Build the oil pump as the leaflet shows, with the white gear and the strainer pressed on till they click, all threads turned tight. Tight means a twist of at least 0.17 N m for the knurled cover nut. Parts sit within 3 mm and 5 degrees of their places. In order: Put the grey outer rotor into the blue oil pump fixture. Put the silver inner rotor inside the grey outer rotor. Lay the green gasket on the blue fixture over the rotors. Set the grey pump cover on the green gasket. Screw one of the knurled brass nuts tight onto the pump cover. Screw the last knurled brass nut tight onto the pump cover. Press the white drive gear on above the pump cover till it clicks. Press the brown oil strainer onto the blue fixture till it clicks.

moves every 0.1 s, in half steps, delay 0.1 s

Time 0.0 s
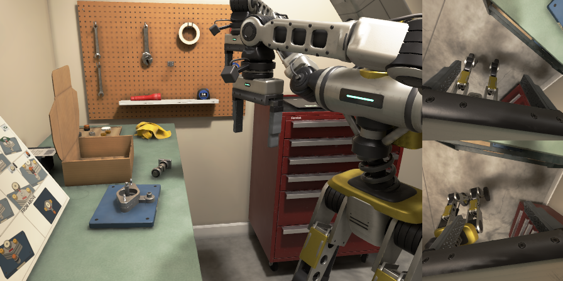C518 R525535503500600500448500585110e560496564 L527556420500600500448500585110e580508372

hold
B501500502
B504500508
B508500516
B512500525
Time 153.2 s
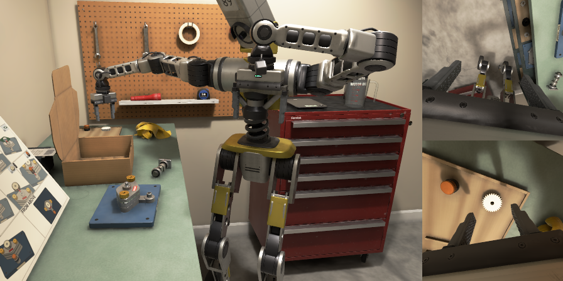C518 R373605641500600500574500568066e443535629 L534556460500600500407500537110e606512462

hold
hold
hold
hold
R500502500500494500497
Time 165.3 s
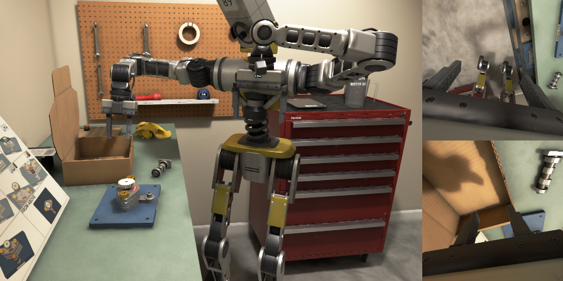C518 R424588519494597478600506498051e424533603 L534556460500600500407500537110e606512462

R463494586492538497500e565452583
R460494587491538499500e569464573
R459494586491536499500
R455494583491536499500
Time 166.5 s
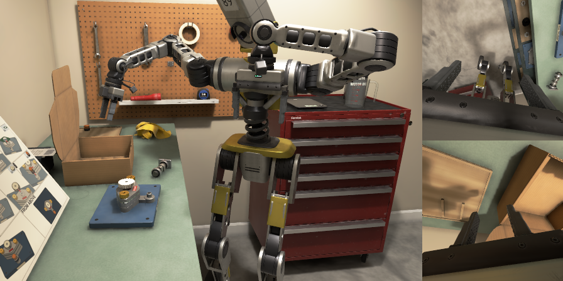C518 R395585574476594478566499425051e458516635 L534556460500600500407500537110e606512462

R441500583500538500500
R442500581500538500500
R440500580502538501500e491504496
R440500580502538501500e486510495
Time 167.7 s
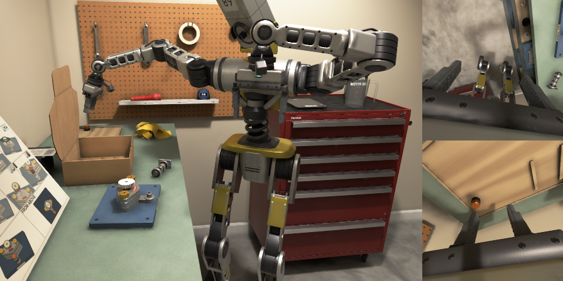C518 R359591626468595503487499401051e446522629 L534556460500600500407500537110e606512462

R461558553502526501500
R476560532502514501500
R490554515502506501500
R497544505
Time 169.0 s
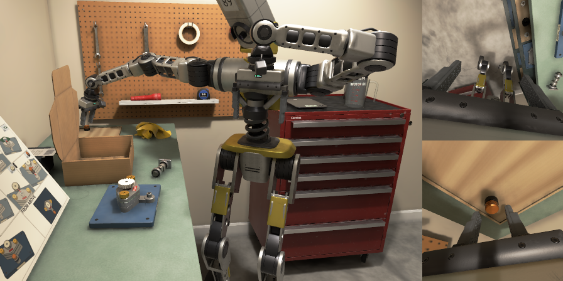C518 R350609639470595512463500407044e435535621 L534556460500600500407500537110e606512462

R499502502500522500500
R500502500500522500497
R500502500500522500500
R502506501500522500500
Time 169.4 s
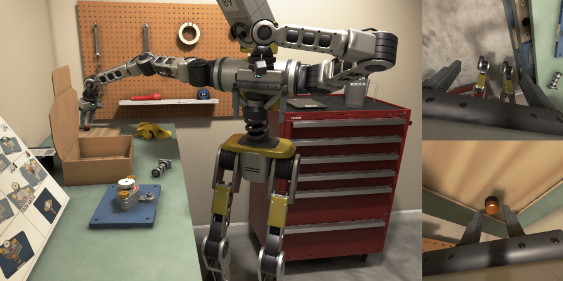C518 R350609639472595517448500414038e433535619 L534556460500600500407500537110e606512462

R500516500500516500500
R500528500500510500500
R498530499
R498528499500502500500
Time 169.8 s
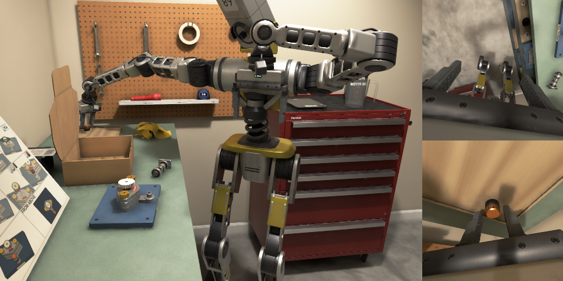C518 R350613639474595520438500421038e431536616 L534556460500600500407500537110e606512462

R499516502
hold
hold
hold
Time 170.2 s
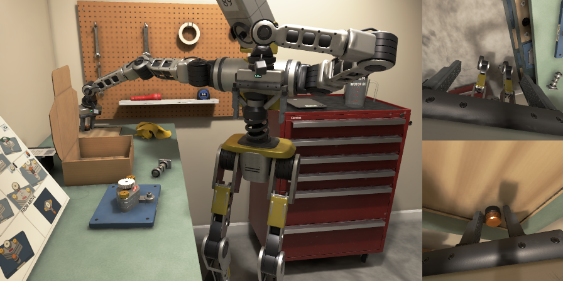C518 R350616639475595520437500422038e430538614 L534556460500600500407500537110e606512462

R500500500500500500484
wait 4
R500500500500500500494
hold
hold
R501476498
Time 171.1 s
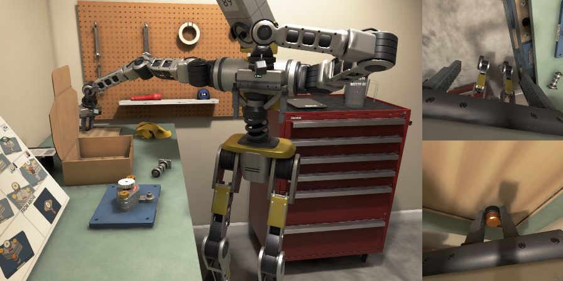C518 R350616639475594520437500422027e430538614 L534556460500600500407500537110e606512462

R504448498
R512424486500498500500
R521410469498496499500e537440538
R531410451500494500500e546436539
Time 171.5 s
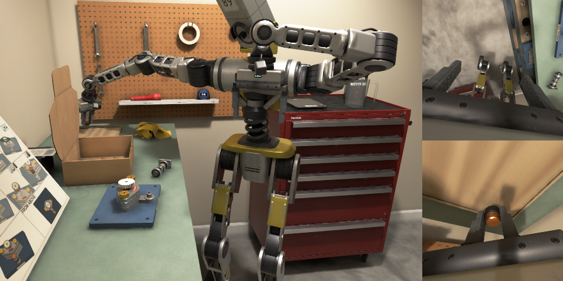C518 R351607638474595520438500422027e433532618 L534556460500600500407500537110e605512462

R541418436500492500500
R549430425500490500500
R554440421498492499500
R559458414498490499500
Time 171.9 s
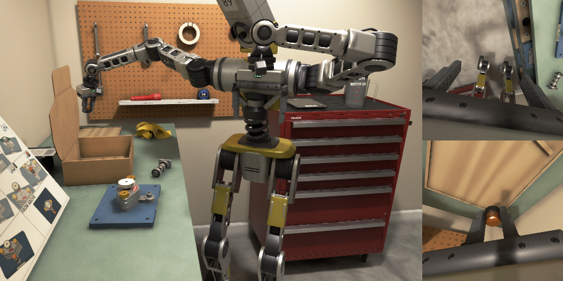C518 R359589625473594520442501418027e443518625 L534556460500600500407500537110e605512462

R560474408498488499500e532464510
R563490405498488499500e523476506
R565498404498490499500e515482503
R565502404498490499500
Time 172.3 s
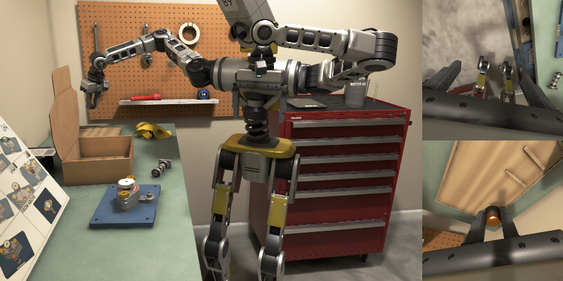C518 R371582606471594517449500414027e449509627 L534556460500600500407500537110e605512462

R563502405498488499500
R563502405498488499500
R563502405498488499500
R564502406499488497500
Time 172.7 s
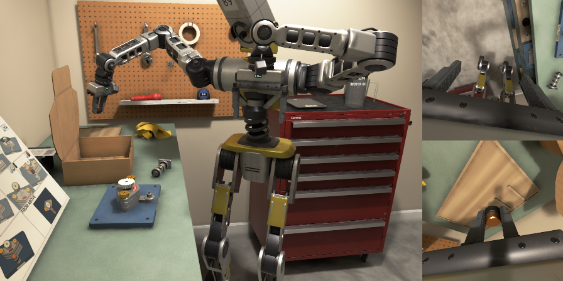C518 R385582586470594514456500410027e450506625 L534556460500600500407500537110e606512462

R564502406498488499500e471510478
R563502405500490500500e463518477
R563500405500490500500
R563500405500488500500
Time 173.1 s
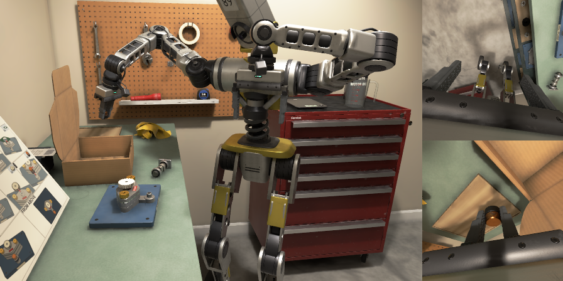C518 R398582565469594512464500407027e444507621 L534556460500600500407500537110e606512462

R564500406498488499500
R563502405498488499500
R561502406500488500500
R559504410501488498500
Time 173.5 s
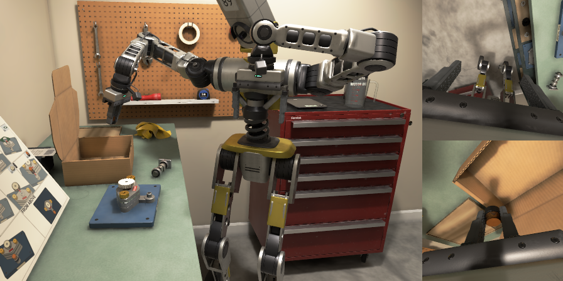C518 R412582545468594509472500404027e432515611 L534556460500600500407500537110e606512462

R554506413500490500500
R550506420498492499500e461646394
R546506425500492500500e479608396
R546506425500490500500e489550398
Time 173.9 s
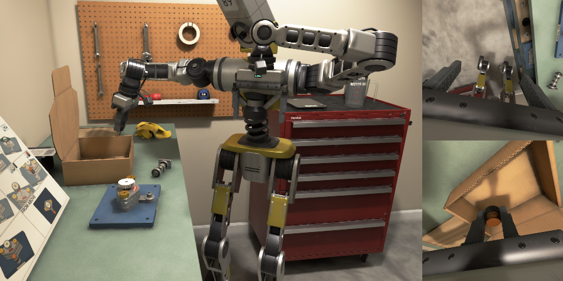C518 R423583527469595507479500402027e419543591 L534556460500600500407500537110e606512462

R552508417500490500500e493516396
R554510406500490500500e500498386
R556514400500488500500e508492385
R556516400500488500500e516486392
